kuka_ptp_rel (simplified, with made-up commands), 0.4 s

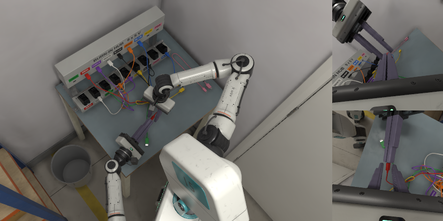R joints 44 98 -57 130 -87 70 -43, 300 -363 902, 4 15 -99, 97 -25 0, 26. L joints 34 -9 -69 59 127 -43 38, 308 -334 893, -25 -97 0, -74 19 -65, 1. Torso joints 376. Base. Camera 185 185 2254, 5 -40 -91, -93 -35 10

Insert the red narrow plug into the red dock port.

R: PTP_REL {A1 -0.34, A2 1.55, A3 -1.45, A4 -1.42, A5 2.48, A6 -3.04, A7 -3.67}
L: PTP_REL {A1 -2.61, A2 -1.21, A3 4.65, A4 -0.25, A5 -6.47, A6 -2.70, A7 -37.86}
L: GRIP(0.5)
